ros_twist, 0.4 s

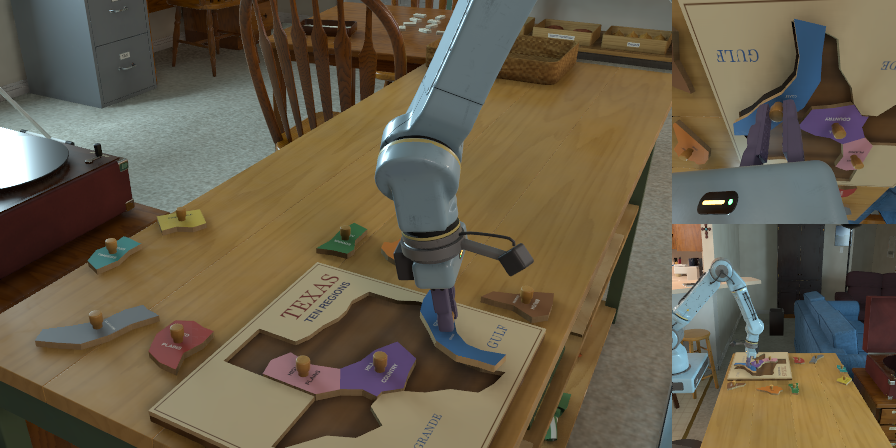R 424 63 59, -21 -5 -98, -20 98 0, 14. Base. Camera 205 698 530, 44 -77 -47, -87 -49 0

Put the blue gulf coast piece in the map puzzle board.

twist: {linear: {x: -0.001, y: 0.000, z: -0.016}, angular: {x: 0.00, y: 0.00, z: 0.00}}
gripper: {position: 0.000}
cmd_vel: {linear: {x: 0.000, y: 0.000}, angular: {z: 0.000}}
